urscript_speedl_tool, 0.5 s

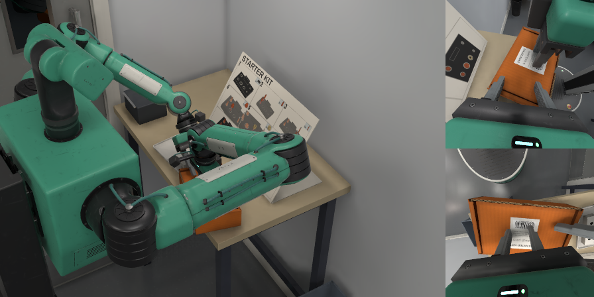R -51 1360 1407, 2 100 2, -51 -1 86, 36. L -61 1357 1499, 37 70 -61, -87 3 -49, 65. Base. Camera 1436, 0 65 76, 100 0 0

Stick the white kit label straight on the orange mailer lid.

speedl(in_tool([-0.080, 0.000, 0.000, 0.00, 0.00, 0.00]), a=5) # right
rq_move(172) # right
speedl(in_tool([0.000, -0.002, 0.000, 0.01, 0.00, 0.00]), a=5) # left
rq_move(103) # left
set_base([0.000, 0.000, 0.000])
